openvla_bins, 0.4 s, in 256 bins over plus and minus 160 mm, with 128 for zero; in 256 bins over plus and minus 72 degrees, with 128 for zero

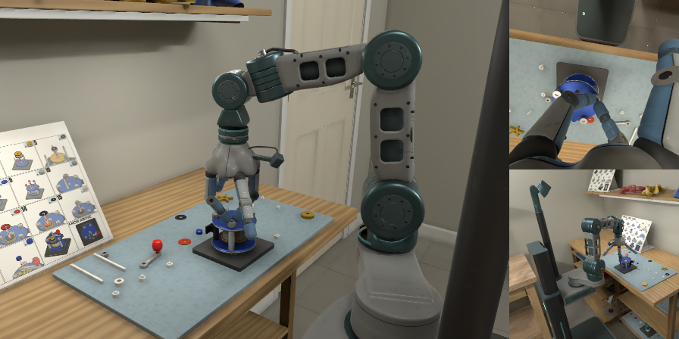R -46 94 933, -3 95 32, -95 8 -31, 1, tips 0 -9 158, 124 0 138, 0 11 158, -124 0 138. Base. Camera 507, 2 -95 -32

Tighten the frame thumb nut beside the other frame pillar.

128 128 128 126 202 153 0 128 136 122 121 128 134 128 113 119 135 128 134 128 128 128
